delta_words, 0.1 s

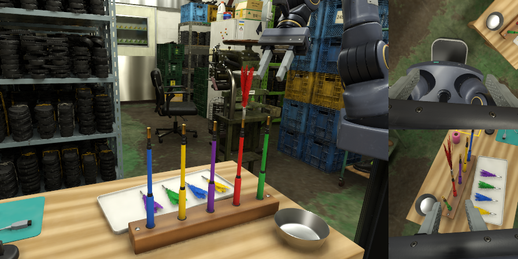R 182 48 640, -40 79 -47, -76 0 65, 39. L 527 -193 488, 0 100 0, -88 0 47, 110. Camera 384, 1 29 96, 100 -3 0

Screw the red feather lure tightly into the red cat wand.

done
